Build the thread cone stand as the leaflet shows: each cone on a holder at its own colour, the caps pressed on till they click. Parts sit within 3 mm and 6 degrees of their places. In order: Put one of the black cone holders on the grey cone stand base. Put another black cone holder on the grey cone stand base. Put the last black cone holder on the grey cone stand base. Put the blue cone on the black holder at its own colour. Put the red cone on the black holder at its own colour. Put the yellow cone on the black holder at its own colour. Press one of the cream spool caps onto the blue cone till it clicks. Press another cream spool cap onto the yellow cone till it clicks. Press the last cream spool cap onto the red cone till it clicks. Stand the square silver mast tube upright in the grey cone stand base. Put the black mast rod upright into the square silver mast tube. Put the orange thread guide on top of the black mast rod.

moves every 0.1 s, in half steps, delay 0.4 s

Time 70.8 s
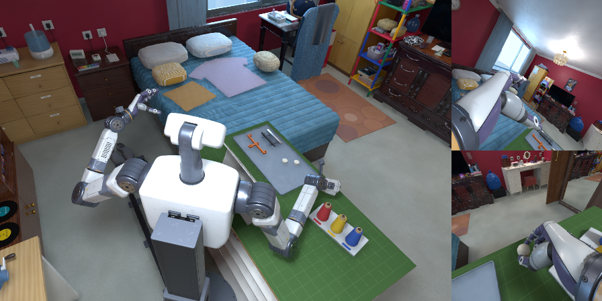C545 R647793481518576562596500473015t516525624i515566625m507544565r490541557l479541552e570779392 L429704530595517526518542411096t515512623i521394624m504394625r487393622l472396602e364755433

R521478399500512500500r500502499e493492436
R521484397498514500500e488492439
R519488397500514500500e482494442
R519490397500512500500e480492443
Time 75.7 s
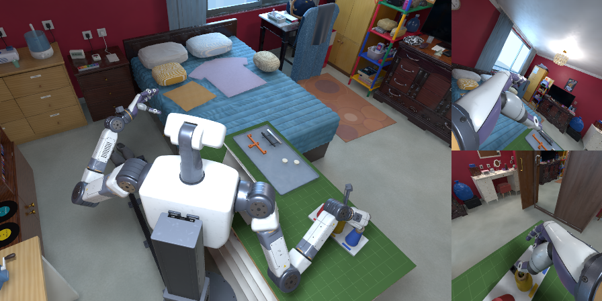C545 R656773426530577556589499454036t515512625i515582625m507543573r490540564l479538557e566774358 L429704530595517527518542411096t515512623i521394624m504394625r487393622l472396602e364755433

R469530603500472500500e517502538
R469536603502472502500e515502538
R470540598502472502500
R470542600500472500500
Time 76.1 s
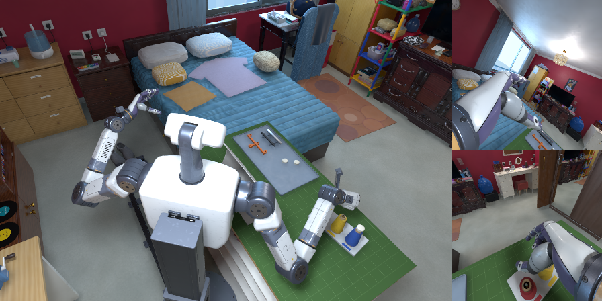C545 R649771449518577561596499472036t515512625i515582625m507544574r490540566l478538559e574773366 L429704530595517527518542411096t515512623i521394624m504394625r487393622l472396602e364755433

R470542600500472500500
R470540600502472500500
R468540601502472500500
R469540603500472500500
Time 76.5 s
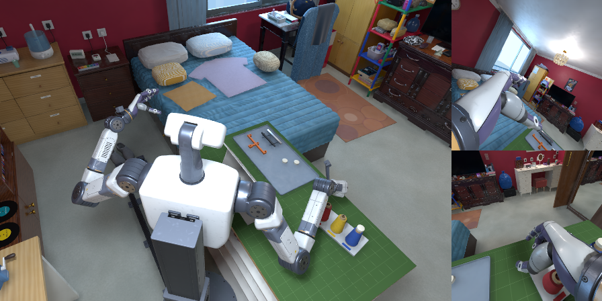C545 R642778470505577563600500492036t515512625i515582625m507544574r490540566l478539559e577774374 L429704530595517527518542411096t515512623i521394624m504394625r487393622l472396602e364755433

R470540600500472502500e519490562
R470542600502472502500e517486564
R470542600502474500500e512484569
R469542603500474500500e509482578
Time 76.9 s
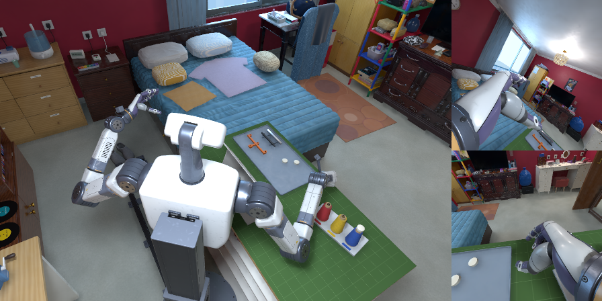C545 R635786491493577563599499512036t515512625i515582625m507544574r490540566l478539559e580774385 L429704530595517527518542411096t515512623i521394624m504394625r487393622l472396602e364755433

R469542603500474500500
R470544600502476500500
R471544594502482500500
R476542573500490500500
